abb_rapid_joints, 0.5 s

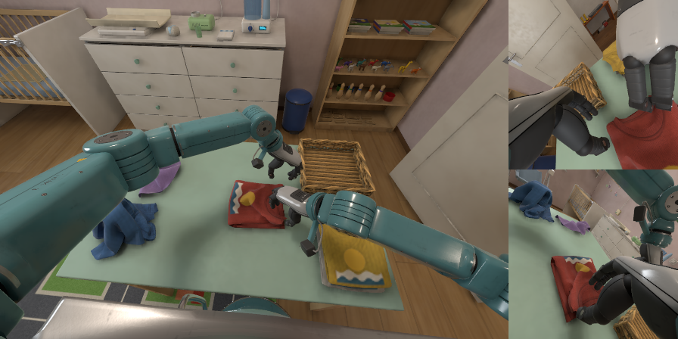R joints 39 40 -65 128 24 -63 39, 379 -49 872, 4 13 -99, 77 63 12, 47, tips 15 16 125, 21 78 126, 4 78 125. L joints 74 8 -83 68 79 -57 -25, 509 -49 872, 0 13 -99, -17 98 13, 46, tips 15 -16 124, 21 -77 126, 4 -78 125. Torso joints 325. Base. Camera 137 6 1374, 61 5 -79, 9 -100 0
T_ROB_R: MoveAbsJ [38.7,39.6,-65.4,127.5,23.7,-62.7,39.1], vmax, fine, tool0;
T_ROB_R: g_MoveTo 46.8;
T_ROB_R: Set_thumb [15.0,15.9,124.6];
T_ROB_R: Set_index [21.1,77.5,125.6];
T_ROB_R: Set_middle [3.9,77.8,125.2];
T_ROB_L: MoveAbsJ [74.0,8.0,-82.6,67.7,79.0,-57.3,-25.1], vmax, fine, tool0;
T_ROB_L: g_MoveTo 46.2;
T_ROB_L: Set_thumb [15.1,-16.3,124.0];
T_ROB_L: Set_index [21.4,-77.2,125.6];
T_ROB_L: Set_middle [4.3,-77.9,125.2];
Set_torso [325.4];
Set_base [0.0,0.0,0.0];

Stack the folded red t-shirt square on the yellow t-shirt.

T_ROB_R: MoveAbsJ [38.5,30.7,-65.6,127.8,15.8,-82.1,48.8], vmax, fine, tool0;
T_ROB_R: g_MoveTo 47.1;
T_ROB_R: Set_thumb [15.1,15.4,124.6];
T_ROB_R: Set_index [21.1,77.6,125.6];
T_ROB_R: Set_middle [3.9,77.9,125.2];
T_ROB_L: MoveAbsJ [70.9,12.3,-79.6,71.2,81.4,-53.3,-28.7], vmax, fine, tool0;
T_ROB_L: g_MoveTo 46.1;
T_ROB_L: Set_thumb [15.2,-16.1,124.0];
T_ROB_L: Set_index [21.3,-77.3,125.6];
T_ROB_L: Set_middle [4.3,-78.0,125.2];
